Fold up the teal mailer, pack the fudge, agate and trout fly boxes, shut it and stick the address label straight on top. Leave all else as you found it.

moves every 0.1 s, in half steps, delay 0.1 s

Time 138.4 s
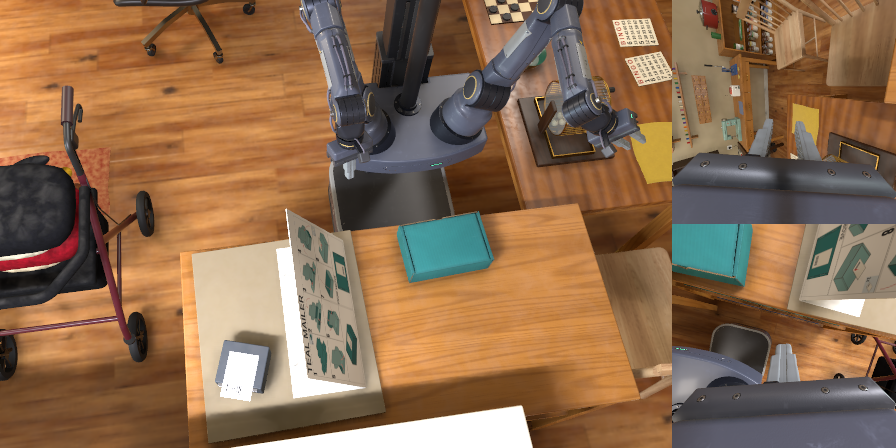C566 R519884457503597476411491456000e501819547 L700850463582557495443582503030e652817544

hold
hold
hold
B500498497
B501490488
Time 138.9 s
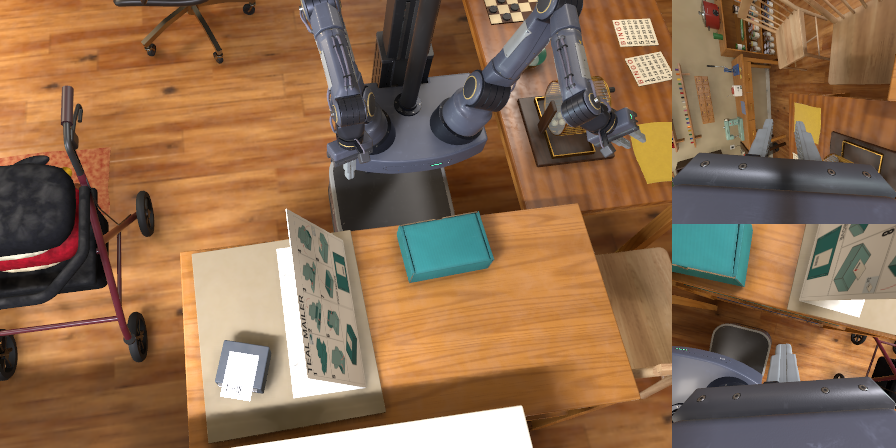C566 R519884457503597476411491456000e501819547 L700850462582558496442582503030e652817543

B503478475
B504467463
B505456451
B505448442
B505442435
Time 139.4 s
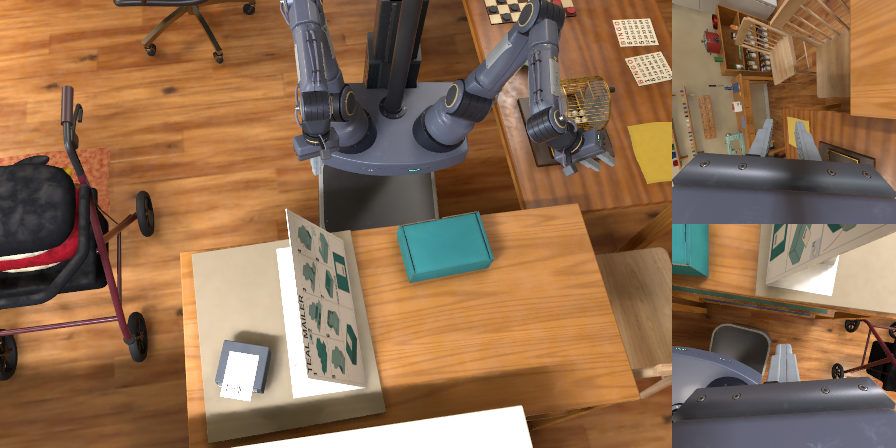C566 R488884462499597476405491470000e483819554 L667850440580558483444582512030e632817527

B505438429
B506435425
B506433423
L495496504 B505435427
B505438431
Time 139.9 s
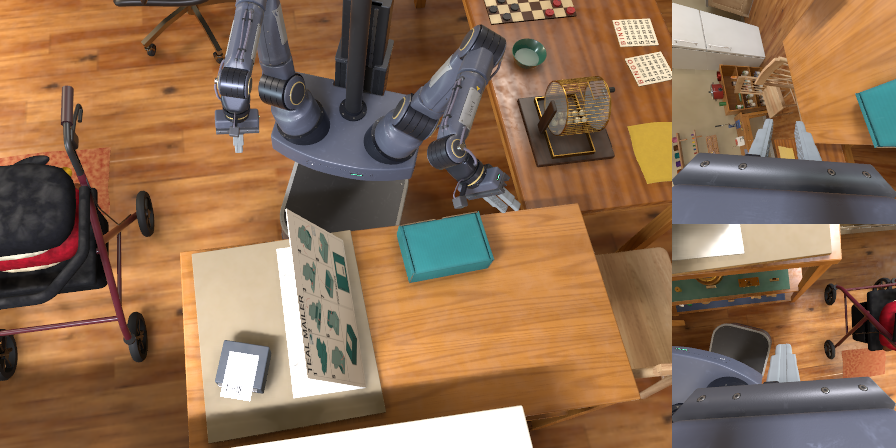C566 R435884483493597477400492497000e455819573 L602850413573558463449582527030e591817507

B505444437
B505452445
B504463457
B503473470
B502484481
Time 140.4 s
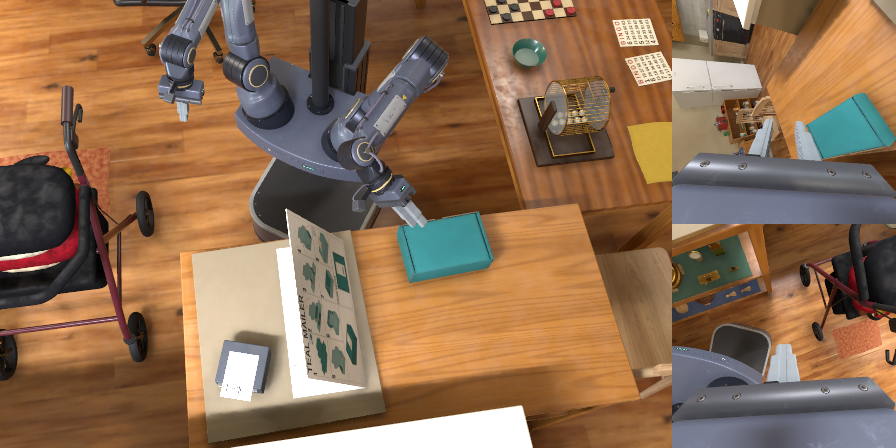C566 R403884505489597478401492515000e440819590 L554850406565558450455582536030e561817500

B502494491
B508496490
B518492479
R494502500500500500500 B529486465
B537481453
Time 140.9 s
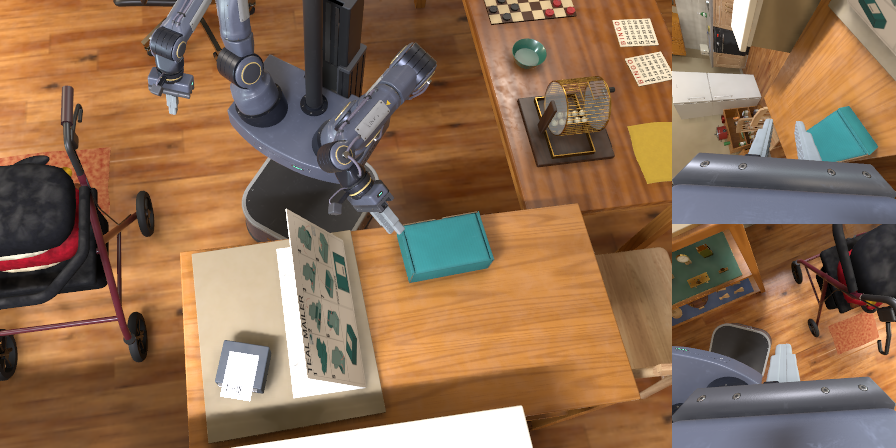C566 R393884508486597479403491522000e435819590 L537850399560558445457582539030e550817492

B545476443
B551473434
R498500501 B556470427
B558468424
B558467424
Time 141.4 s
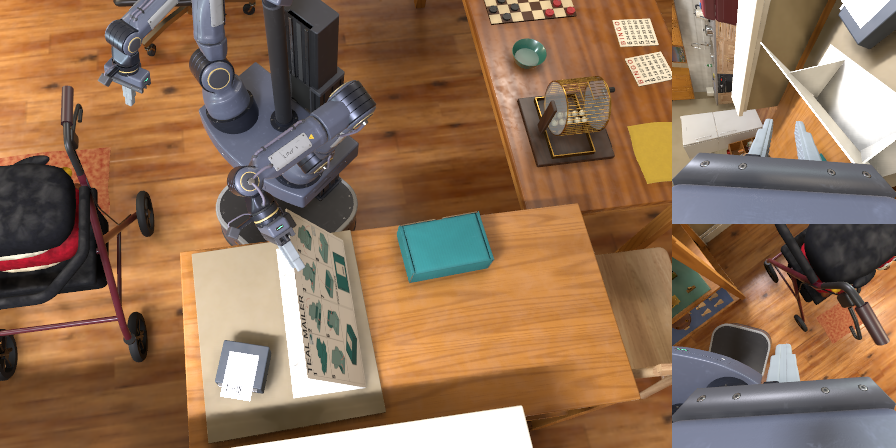C566 R363884517482597483410491543000e424819588 L480850379547558433467582547030e518817469

B558468425
B554471429
B551473434
B543477445
B536481454
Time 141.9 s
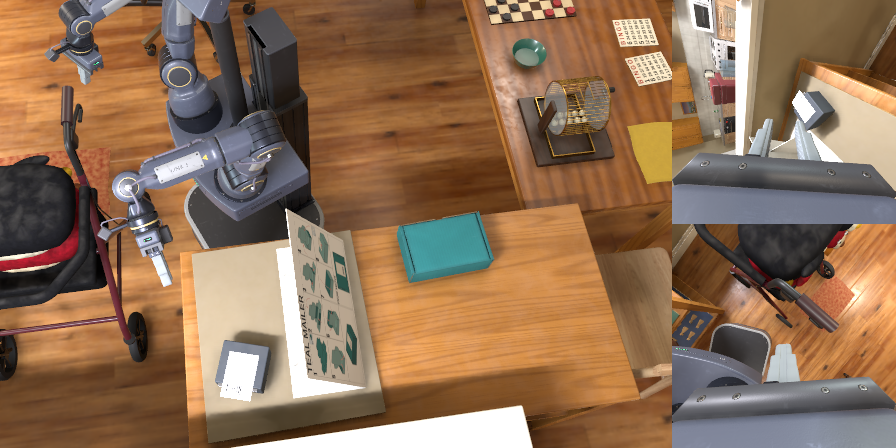C566 R329884538478597488425491566000e406819589 L402850373527558423481582555030e459817448

B525487467
B515493480
hold
hold
hold
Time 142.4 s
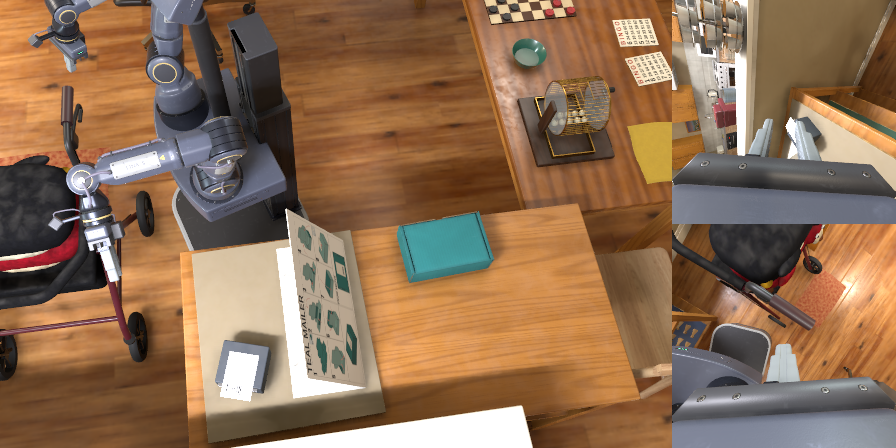C566 R323884544478597490430491571000e403819590 L385850375522558421485582556030e446817446

hold
hold
hold
hold
L521532469496482495500
L542568438494462492500
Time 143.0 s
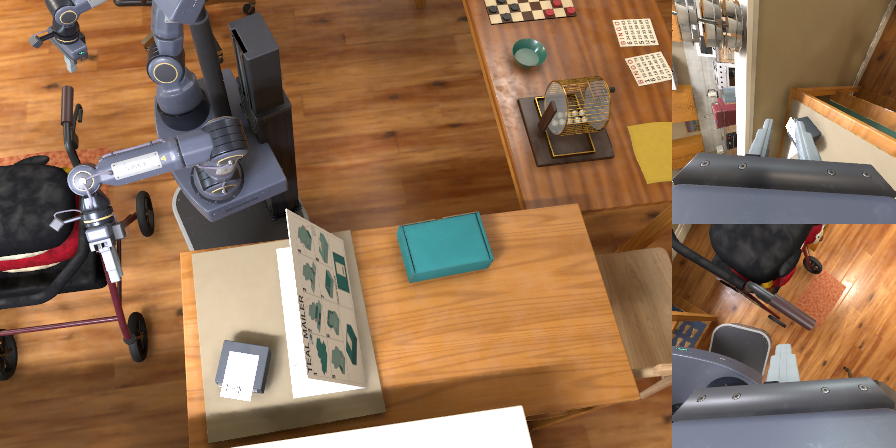C566 R322884544478597490430491571000e402819590 L385850374523557421484582555030e444817445

L552586422491454489500
L558586420489452491500
L563586420489450491500
L566584420488452489500
L569586420490452488500
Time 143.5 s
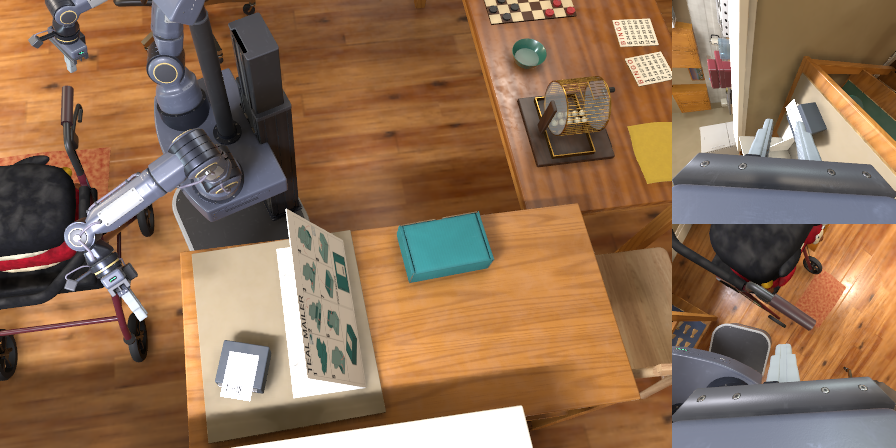C566 R322884544478597490430491571000e402819590 L398871355556549433472587540030e427819436

L570586422490452488500
L568588426489452491500
L567588427489456491500
L565588429491456489500
L564588430491458489500
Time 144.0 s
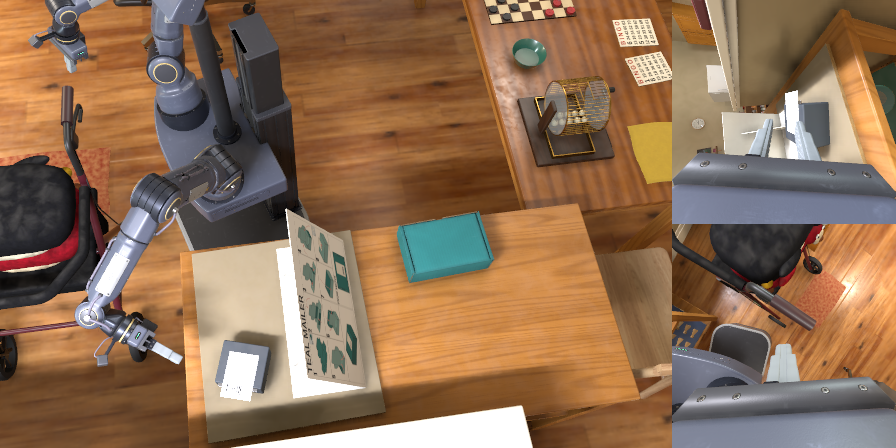C566 R322884544478597490430491571000e402819590 L418897332587535464469594516030e402843410

L561570445492466491500
L560550459495476494500
L537522479496488498500
L513506494
hold
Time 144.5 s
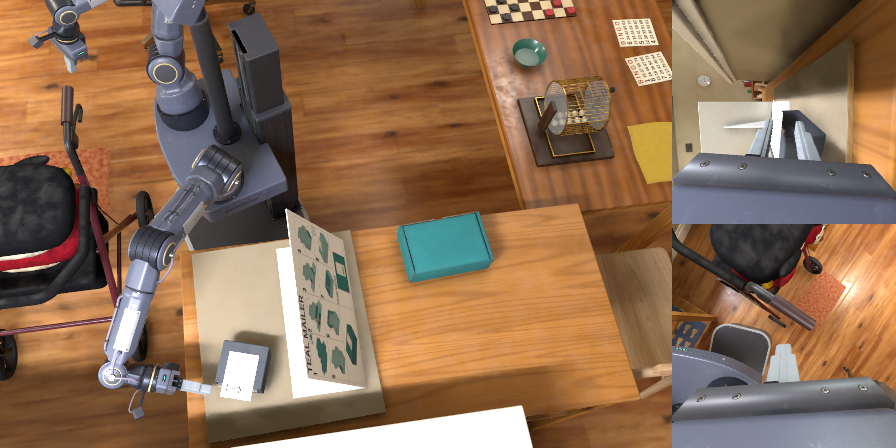C566 R322884544478597490430491571000e402819590 L431911321595528484473596505030e399862398

hold
hold
hold
L500496503
hold
L500496503
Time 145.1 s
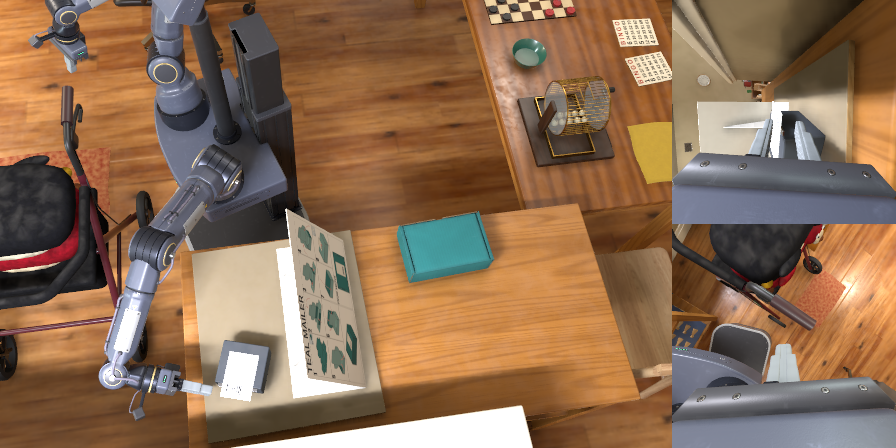C566 R322884544478597490430491571000e402819590 L431911321595528484473596505030e399862398

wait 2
L526500496
L550504491
L560504491
L549502493500500500470
L527498498
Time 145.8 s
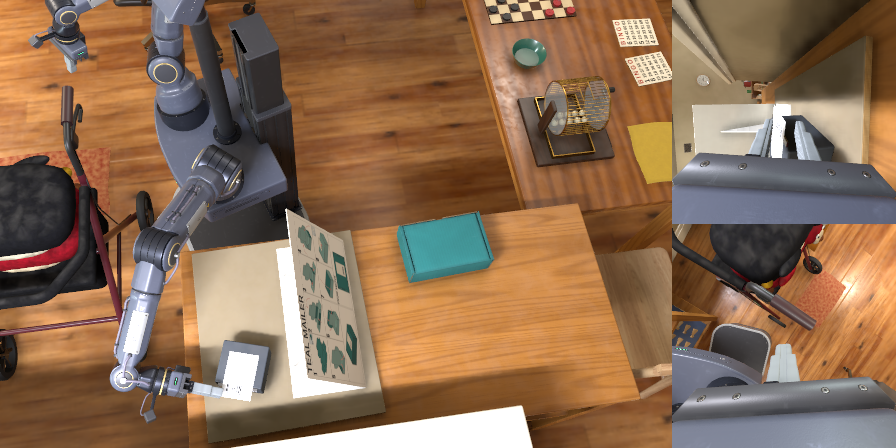C566 R322884544478597490430491571000e402819590 L440912319595528484473596505030e404861397

L510496502
hold
hold
hold
L500496503
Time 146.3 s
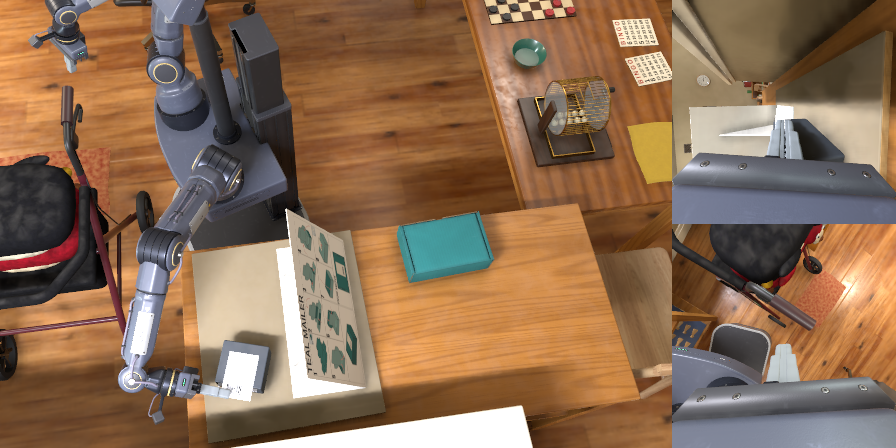C566 R322884544478597490430491571000e402819590 L442911319595528484473596505000e404861397

L497480503498500494500e502500499
L494458502498500488500
L488436505497500484500
L482420507497500484500
L469410519501512492500
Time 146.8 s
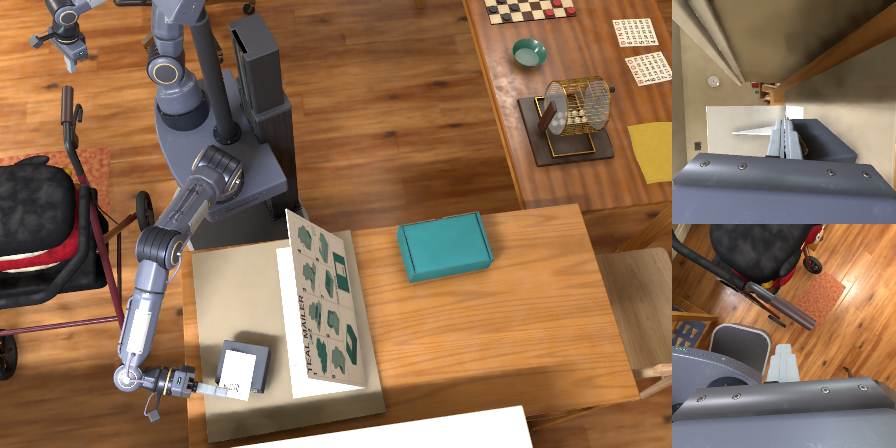C566 R322884544478597490430491571000e402819590 L441904319596521483480598504000e403859398

L452410533506526500500
L431418551508538506500
L416432561511546507500
L409438569514552507500
L410442574514552507500
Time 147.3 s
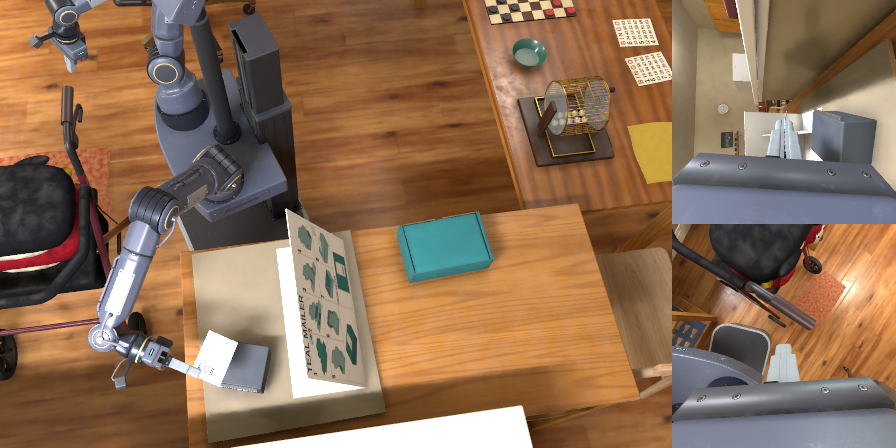C566 R322884544478597490430491571000e402819590 L423881330587523455483597516000e408831420

L414442575513552510500
L416440577513552510500
L421440580515552508500
L422440582514554507500
L425438585515554508500
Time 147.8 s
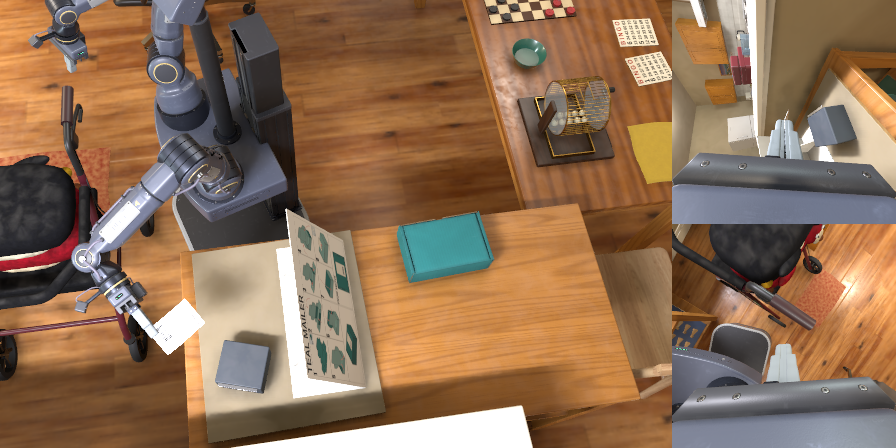C566 R322884544478597490430491571000e402819590 L400866351554536424488593536000e431817439

L428438588515554508500
L429438589515554508500
L429438589515556508500
L429436589515556508500
L431438585515554508500
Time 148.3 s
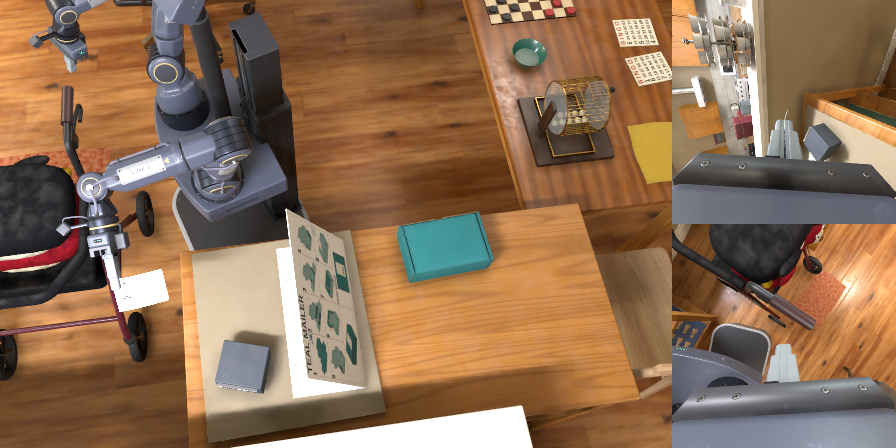C566 R322884544478597490430491571000e402819590 L381850374507549413504587550000e453819447

L430440581515554508500
L437446572514548507500
L461466544510530505500
L483486517
hold
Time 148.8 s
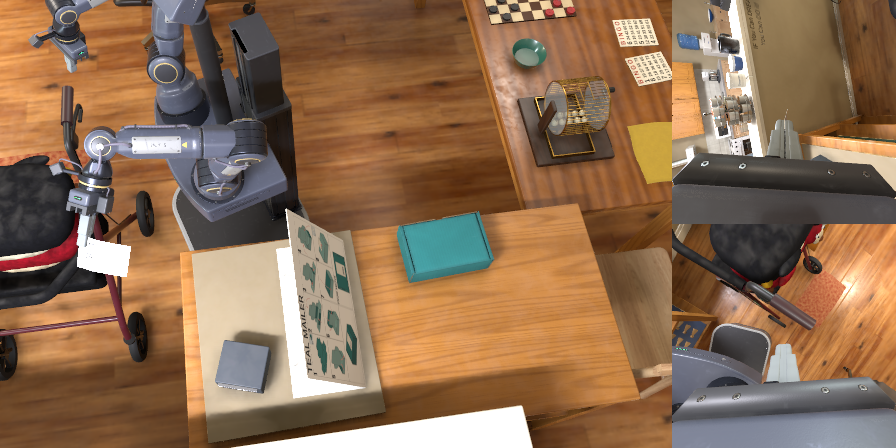C566 R322884544478597490430491571000e402819590 L366837391472557423519582554000e458821446

hold
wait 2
L502500499
L502502499
hold
hold
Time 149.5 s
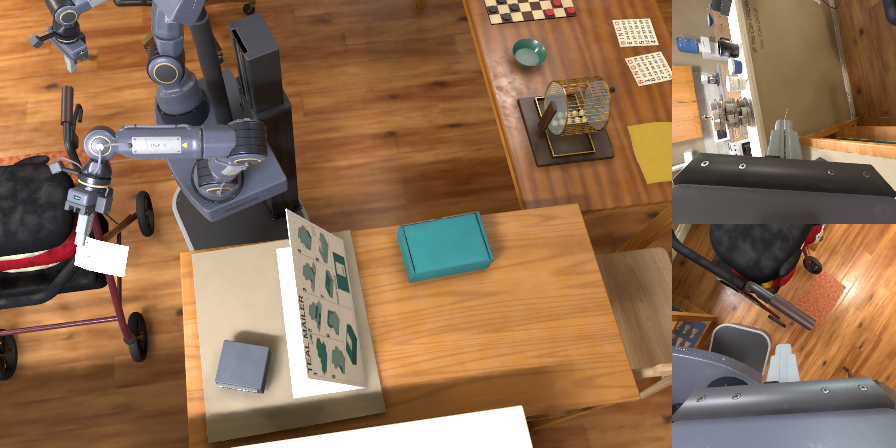C566 R322884544478597490430491571000e402819590 L366838391472557423519582554000e458820447

hold
B498501503
B491504512
B481508525
B471512538
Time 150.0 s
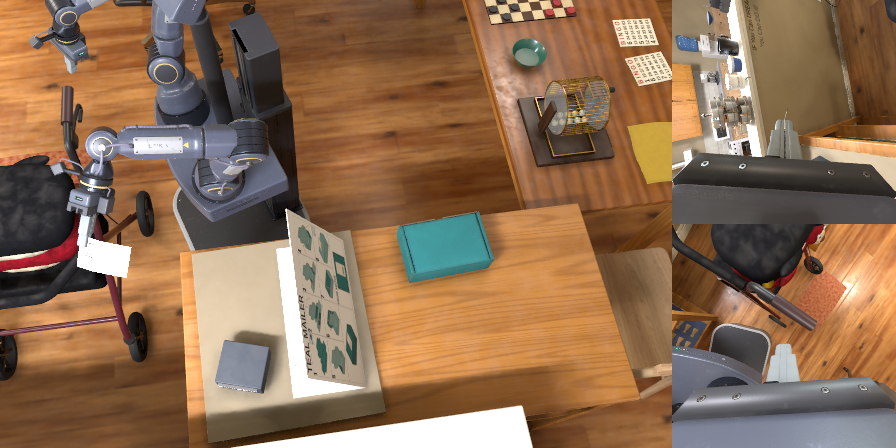C566 R324884542478597489428492569000e404819590 L371838389475558422518582555000e464820448

B461515550
B454517559
B449519567
B444520574
B441521577
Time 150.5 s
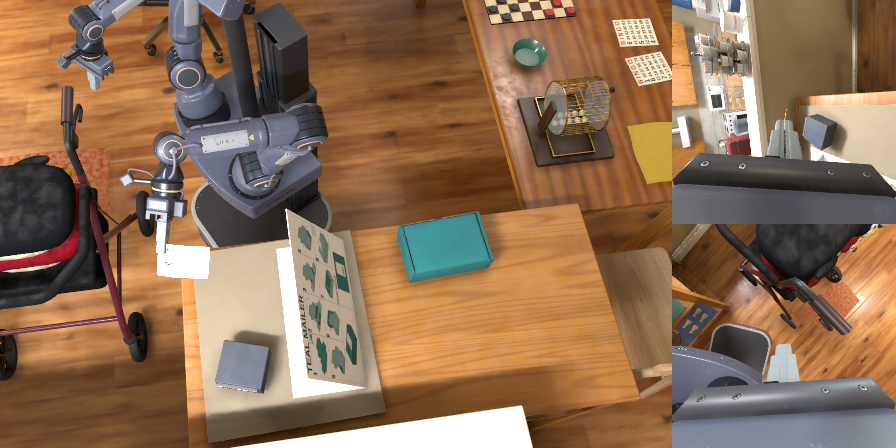C566 R347884525481597485415491552000e415819588 L425838385491557419506582557000e506821464

B442521576
B444520573
B446519571
B453517561
B461515552
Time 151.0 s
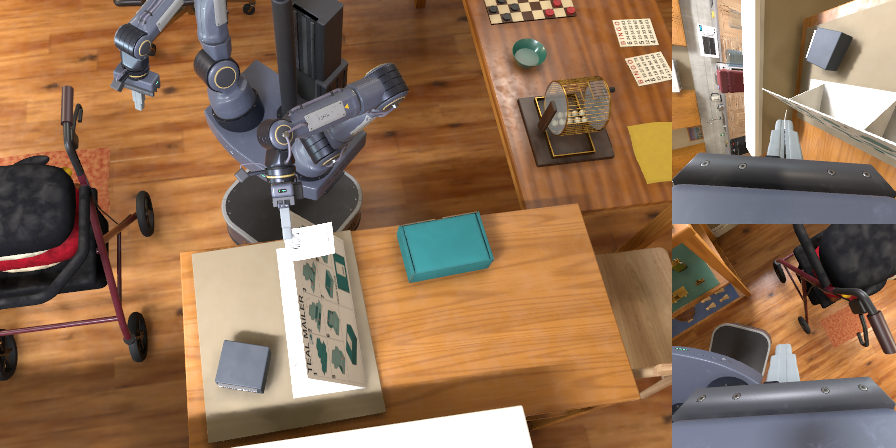C566 R381884510485597480404491528000e428819589 L493837397513557419490582557000e549821493

B469513541
B479509528
L496500498 B489505515
B496504509
B499510513
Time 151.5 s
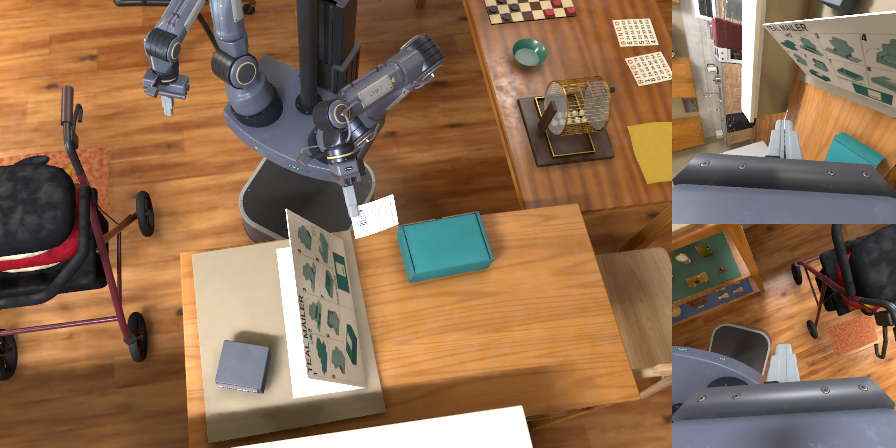C566 R395884507488597478402491517000e433819590 L520837407522557421484582555000e562821506

B497520525
B495531539
B492540551
B490547559
B489553568
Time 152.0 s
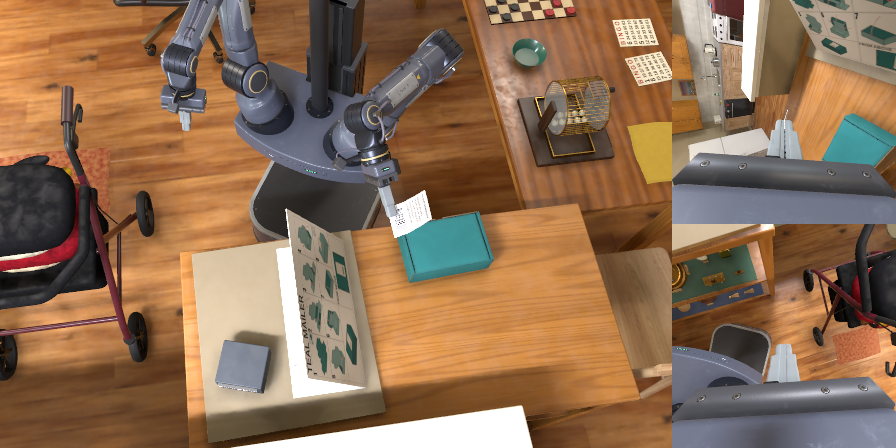C566 R415884490491597477400492504000e444819576 L552838408533557425477582553000e584820513

B488556573
B487559576
B487559576
B487558576
B488554571
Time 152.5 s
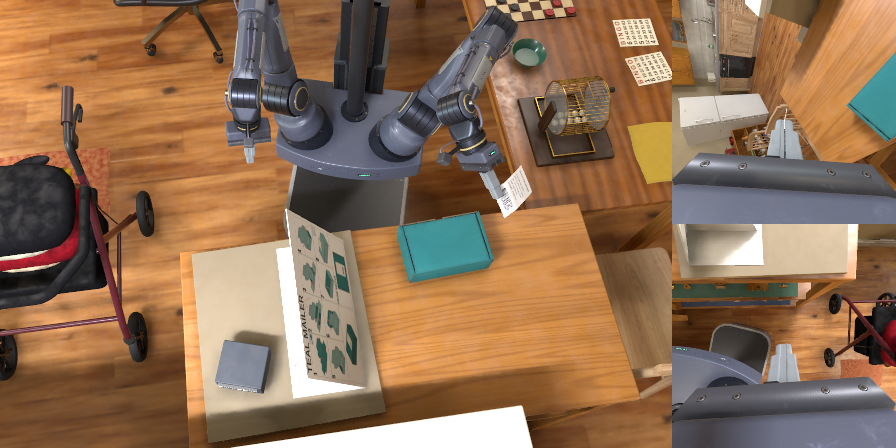C566 R463884465497597476403491476000e468819556 L618838424552557437463582544000e620820534

B490548561
B492542553
B494533543
B496522529
B498512516
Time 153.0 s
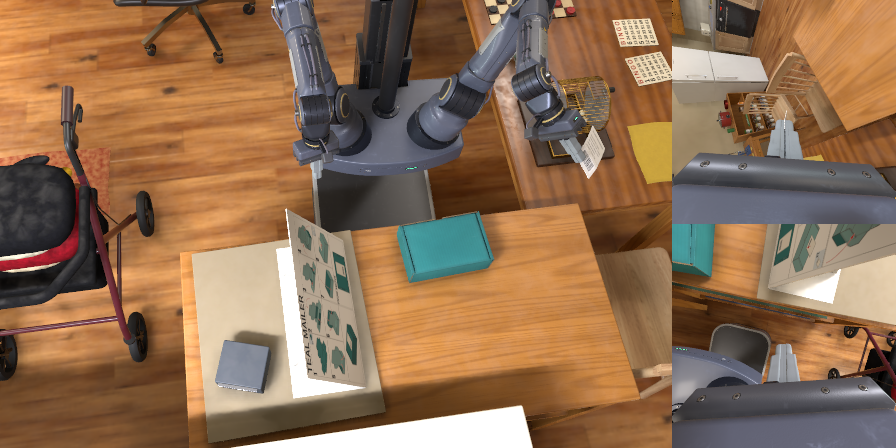C566 R502884457502597475410491457000e486819547 L662838446563558448455582536000e640821552

hold
hold
hold
hold
hold
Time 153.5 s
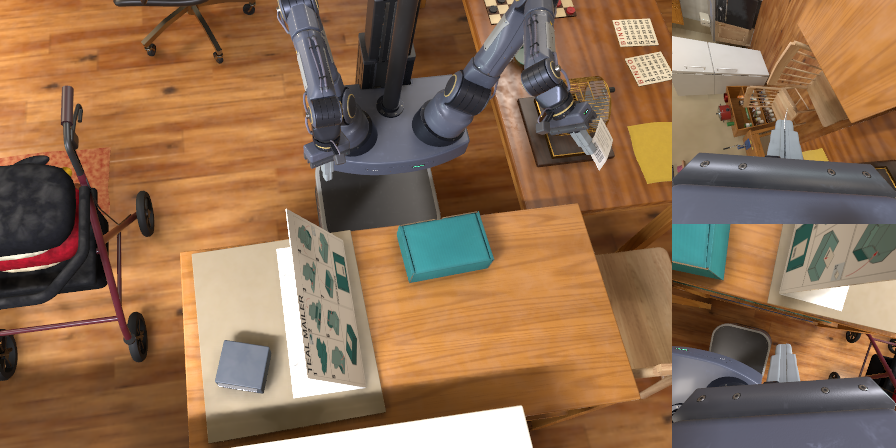C566 R505884456503597476411491456000e487819546 L664838449564557449455582535000e641820553

L476522487487524500500
L451546473474548501500
L440558472470558502500
R504500499500500500540 L439560471470560499500
R532504478503504500540 L439560471472560498500
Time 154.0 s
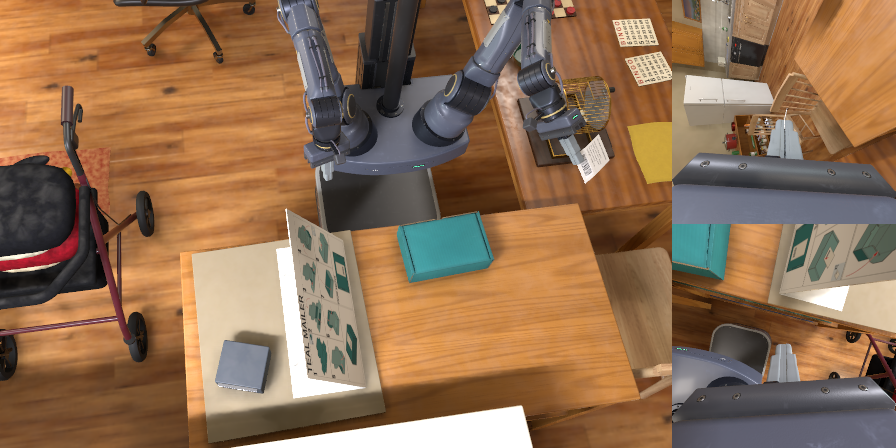C566 R505884456503597476411491456000e487819546 L655847443543547423466588534000e643826566

R562510458506506500540 L434562472473562496500
R581514447507508499540 L437562475476558497500
R590514445509508498540 L438560479479556497500
R600516441509510498533 L435564482479560494500e490478464
R606516439507510499500 L432568484481562493500e490464432
